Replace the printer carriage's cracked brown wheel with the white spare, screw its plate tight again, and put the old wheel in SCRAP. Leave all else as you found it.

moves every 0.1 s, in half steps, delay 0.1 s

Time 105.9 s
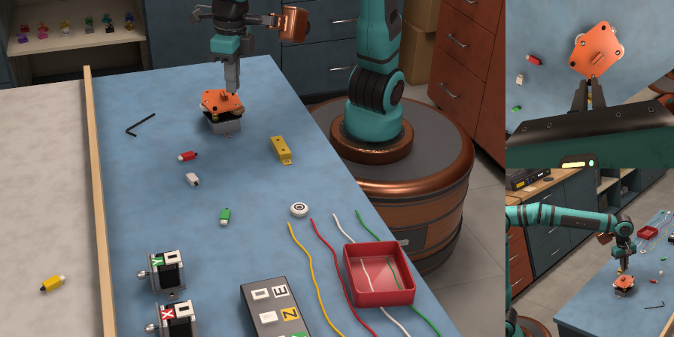C534 R486651540499600501539499592009

R589500408498624498500
R584506413498624500500
R578516418498624500500
R564538433498624500500
R548560450498624500500
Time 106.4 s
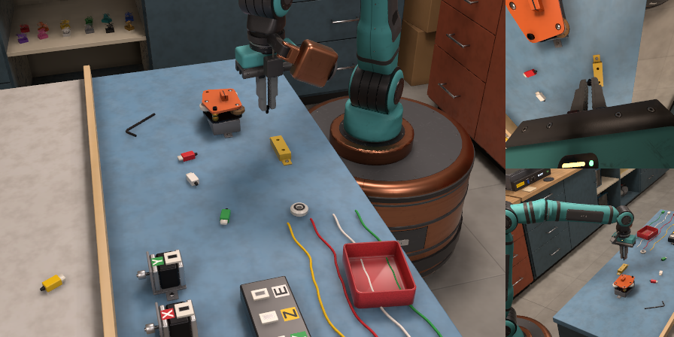C534 R503652521500600501596500528009

R529568472498606500500
R514560486498580500500
R506544497498548500500
R502528502
R500518502
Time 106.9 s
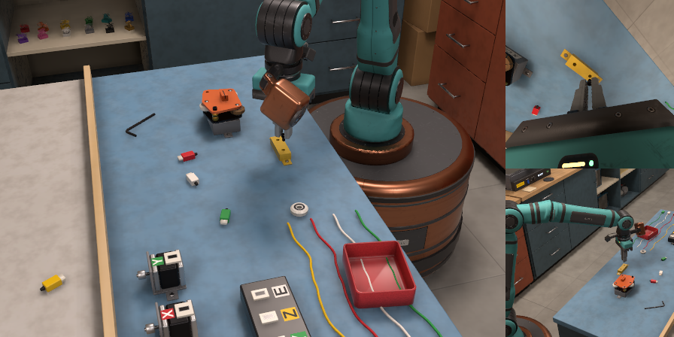C534 R510663514500600500592500461009

hold
hold
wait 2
R498500502
R498502502
R498510502
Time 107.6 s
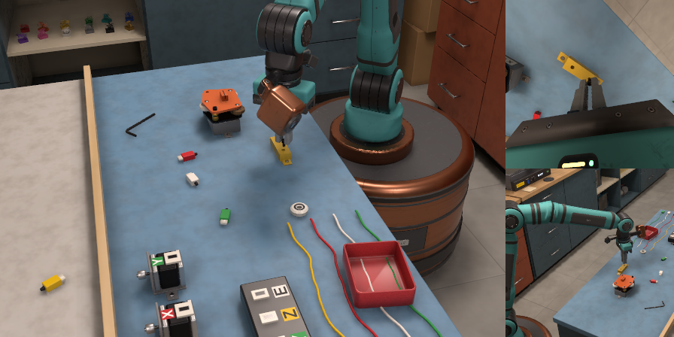C534 R510666514500600500591500458009

R498516502
R498520502
R498520502
R500514502
hold
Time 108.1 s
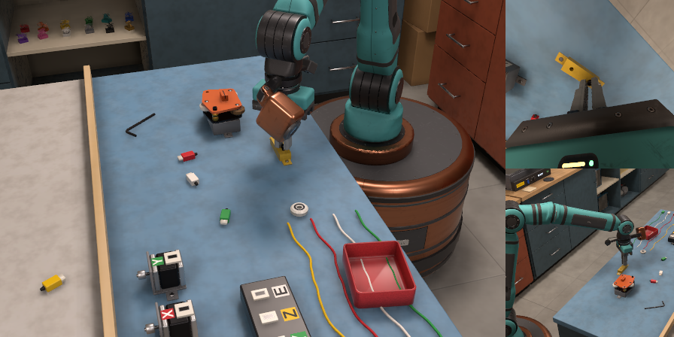C534 R510669514500600500591500458009

R500502502
hold
hold
R500498502500500500510
hold
hold
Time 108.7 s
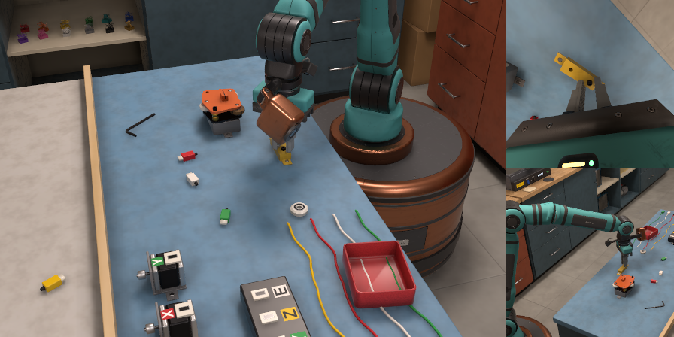C534 R510670514500600500591500458019

hold
R499494504
R499482504
R498470502500510500500
R500460502500530500500
R498450502500562500500
R493438507500596500500
